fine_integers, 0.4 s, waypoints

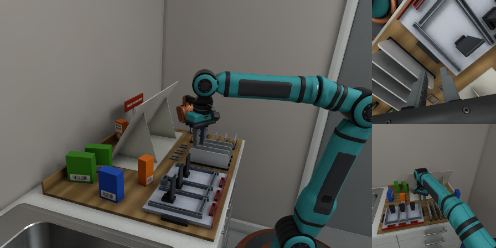R 496 -17 132, 1 0 -100, 74 67 0, 23. Base. Camera 561 901 554, -1 -93 -36, -100 -1 6
49577,-1673,13155,12792,28626,8,2296,0,0,0

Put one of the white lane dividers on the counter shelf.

45117,-5607,10634,4654,31047,-27,2296,12,14,2
